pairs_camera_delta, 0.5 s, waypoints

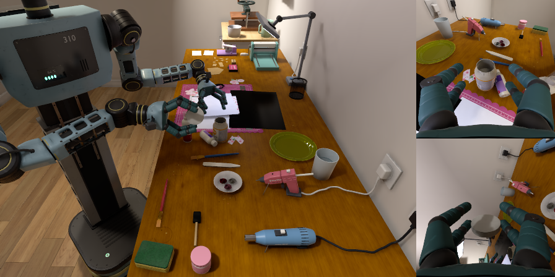R -46 -62 767, 100 6 5, -7 89 44, 47, tips 19 -32 131, 19 31 131, -19 33 131, -19 -33 131. L 29 -139 1110, 35 85 -39, -92 24 -30, 76, tips 19 47 131, 19 -45 131, -19 -46 132, -19 46 132. Camera 711, -1 -79 -61

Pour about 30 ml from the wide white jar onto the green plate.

R: position x=+0 y=+0 z=+0 grip=+1 thumb thumb_x=+0 thumb_y=+0 thumb_z=+0 index index_x=+0 index_y=+0 index_z=+0 middle middle_x=+0 middle_y=-19 middle_z=-3 ring ring_x=+0 ring_y=+21 ring_z=-5 | L: position x=+17 y=+60 z=+3 grip=+2 thumb thumb_x=+0 thumb_y=+1 thumb_z=+0 index index_x=+0 index_y=-2 index_z=+0 middle middle_x=+0 middle_y=-1 middle_z=+0 ring ring_x=+0 ring_y=+1 ring_z=+0
